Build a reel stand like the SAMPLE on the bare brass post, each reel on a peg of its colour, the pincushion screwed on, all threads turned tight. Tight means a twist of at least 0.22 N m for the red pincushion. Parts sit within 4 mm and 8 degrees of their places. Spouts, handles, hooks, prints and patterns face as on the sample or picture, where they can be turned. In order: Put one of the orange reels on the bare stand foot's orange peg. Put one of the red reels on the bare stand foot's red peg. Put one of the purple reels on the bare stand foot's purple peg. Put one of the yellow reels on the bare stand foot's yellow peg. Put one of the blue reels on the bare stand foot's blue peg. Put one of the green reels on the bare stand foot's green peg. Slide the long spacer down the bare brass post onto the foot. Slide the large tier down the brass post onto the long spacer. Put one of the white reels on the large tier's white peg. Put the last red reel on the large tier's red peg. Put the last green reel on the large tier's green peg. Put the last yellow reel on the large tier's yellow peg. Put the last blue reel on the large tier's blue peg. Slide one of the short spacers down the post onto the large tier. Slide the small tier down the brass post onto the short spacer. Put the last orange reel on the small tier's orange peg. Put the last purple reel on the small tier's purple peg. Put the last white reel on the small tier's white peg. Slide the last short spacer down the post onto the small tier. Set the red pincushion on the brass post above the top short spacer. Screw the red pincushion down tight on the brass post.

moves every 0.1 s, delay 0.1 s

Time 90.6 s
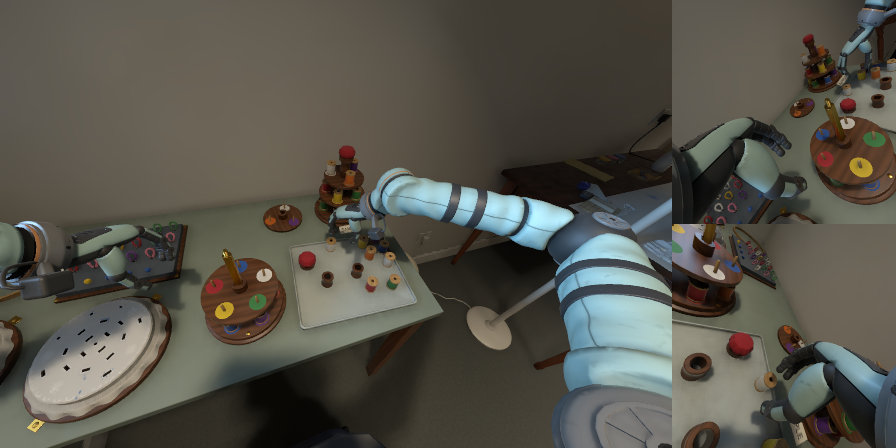C546 R514603344500600499416501555040t513513604i520566605m506566605e600553302 L435575295522598501495502400039t512487604i520435605m505435605e374538216 E480531

R490510509 L464473479500509509500
L463474479500508509500
R500499500501499500500 L462476480500507508500
L462480481500507507500
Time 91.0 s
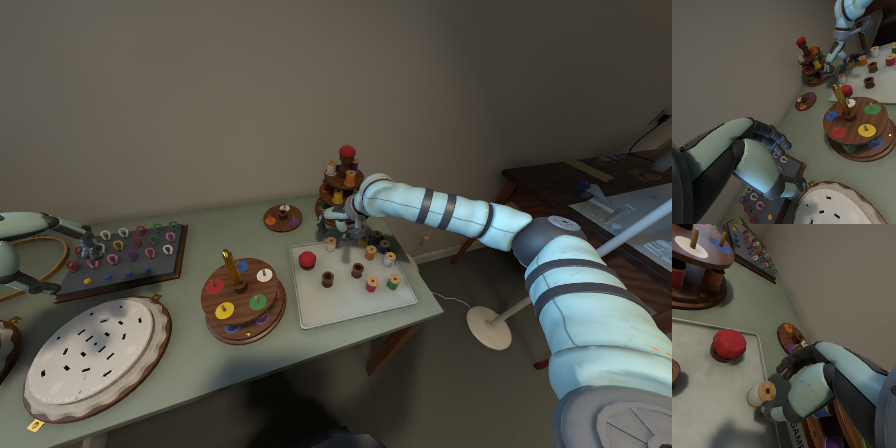C546 R508609349500600500416501555040t513513604i520566605m506566605e594558305 L418564286509600500482502402039t512487604i520435605m505435605e374528199 E480531

L468484484500505505500
L480491490500503503500
L491496495500502502500
hold
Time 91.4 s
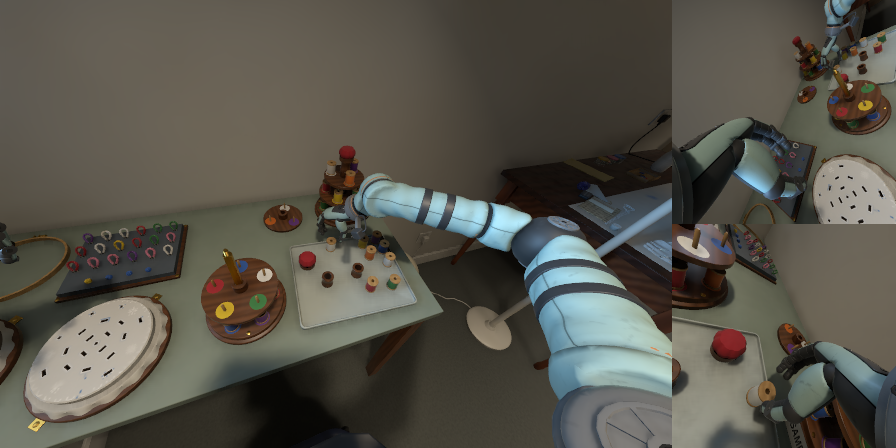C545 R508609350500600500416500554040t513513604i520566605m506566605e594559305 L405557280502600500474501403039t512487604i520435605m505435605e377522188 E480531

hold
hold
hold
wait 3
R501505498
